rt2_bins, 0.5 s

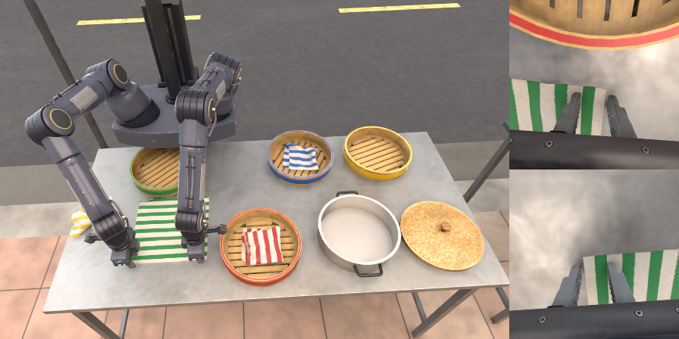R 571 -139 753, -3 0 -100, -100 1 3, 33. L 573 88 753, -2 0 -100, 100 -1 -2, 33. Base. Camera 1113 254 1796, -65 3 -76, 7 100 -2

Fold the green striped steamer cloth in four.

0 123 128 129 128 130 128 221 122 128 129 129 130 128 222 128 128 128
